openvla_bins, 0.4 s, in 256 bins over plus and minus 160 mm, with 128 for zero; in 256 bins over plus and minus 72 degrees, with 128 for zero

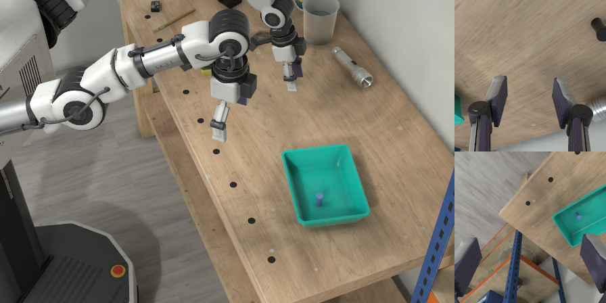R 7 -60 1482, 1 66 75, 40 -69 60, 96. L 180 -189 1992, 26 71 66, 33 -71 63, 47. Camera 2363, -2 -66 -75

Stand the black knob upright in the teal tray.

128 128 128 128 128 128 255 121 93 180 128 127 128 133
